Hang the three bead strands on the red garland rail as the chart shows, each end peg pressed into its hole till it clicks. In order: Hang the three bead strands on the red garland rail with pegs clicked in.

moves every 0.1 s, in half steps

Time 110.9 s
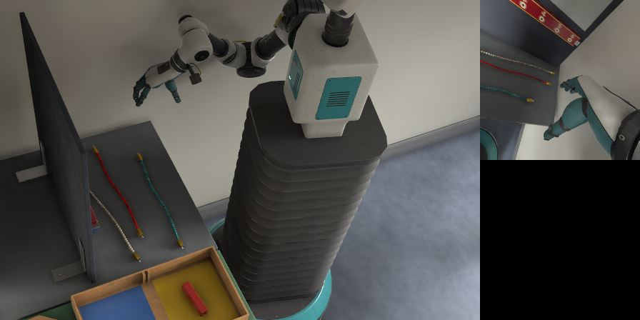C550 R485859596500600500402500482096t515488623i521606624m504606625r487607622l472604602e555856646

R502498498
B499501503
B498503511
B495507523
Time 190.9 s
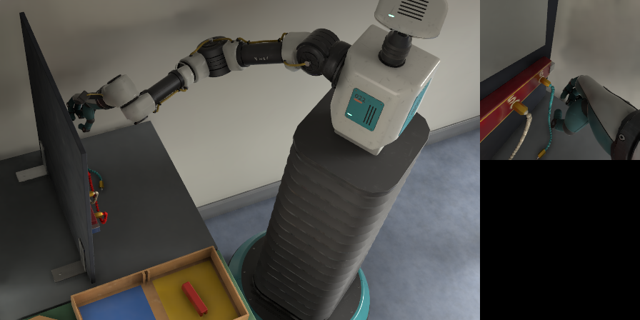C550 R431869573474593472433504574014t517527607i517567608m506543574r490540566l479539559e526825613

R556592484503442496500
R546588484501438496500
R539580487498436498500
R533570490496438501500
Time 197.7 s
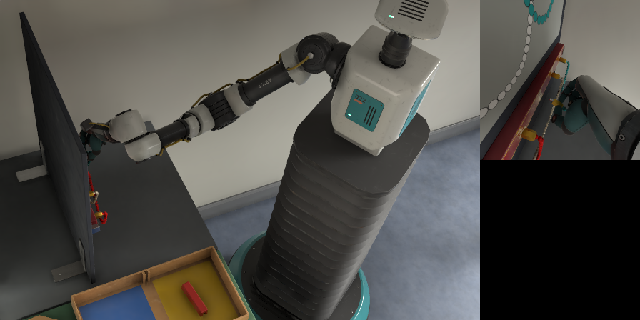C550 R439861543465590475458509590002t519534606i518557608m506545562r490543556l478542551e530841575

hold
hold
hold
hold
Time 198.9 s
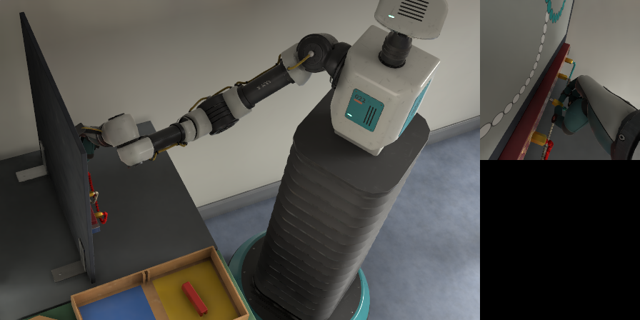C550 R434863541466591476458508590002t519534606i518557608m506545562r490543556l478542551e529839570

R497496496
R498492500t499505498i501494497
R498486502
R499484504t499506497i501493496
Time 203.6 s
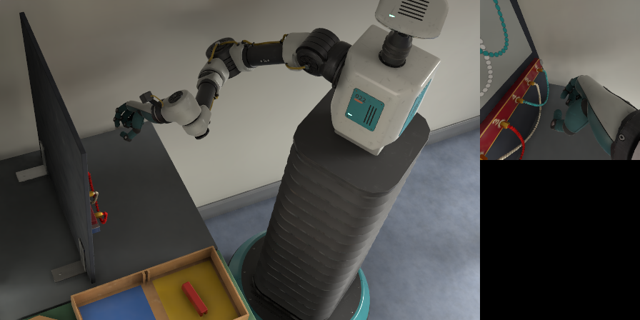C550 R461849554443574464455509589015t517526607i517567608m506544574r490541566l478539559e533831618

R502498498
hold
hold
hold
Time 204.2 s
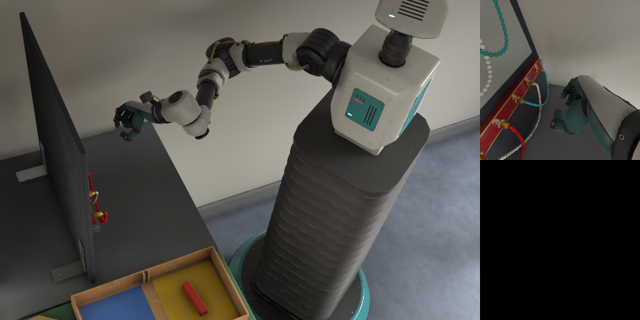C550 R461849554443574464455509589015t517526607i517567608m506544574r490541566l478539559e533831619

done
